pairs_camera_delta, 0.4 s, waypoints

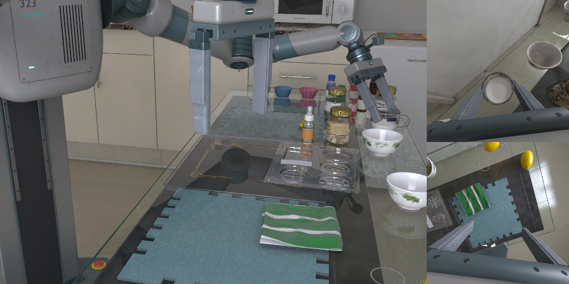R 29 -42 717, -1 94 34, -65 25 -71, 128. L 490 -77 1357, 36 92 -14, -77 21 -60, 77. Camera 1189, 1 -94 -34

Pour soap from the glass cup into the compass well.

R: position x=+0 y=+0 z=+0 rotation rx=+0.0 ry=+0.0 rz=-0.1 | L: position x=+1 y=+1 z=+0 rotation rx=+0.0 ry=+0.0 rz=+0.1 grip=-10
